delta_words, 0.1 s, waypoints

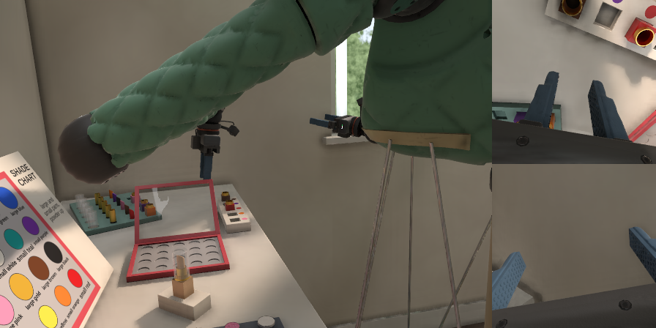R 262 152 1446, -79 -17 58, 59 -1 80, 110. L -132 263 1127, -13 99 -5, 32 0 -95, 33. Base. Camera 1155, -1 20 98, 100 5 0

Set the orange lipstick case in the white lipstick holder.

R up 1 near 1 tipright 1 L left 74 down 9 away 9 ccw 6 B500500500
